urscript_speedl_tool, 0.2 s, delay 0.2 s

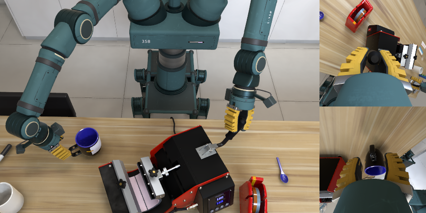R -339 862 459, 26 95 17, -55 0 84, 51. L 233 718 448, -10 80 -59, -85 -37 -36, 18. Camera 1735, 0 81 59, 100 0 0

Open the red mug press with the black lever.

speedl(in_tool([0.000, 0.000, 0.000, 0.00, 0.00, 0.00]), a=5) # right
rq_move(110) # right
speedl(in_tool([-0.011, -0.048, 0.022, -0.43, 0.01, -0.25]), a=5) # left
rq_move(244) # left
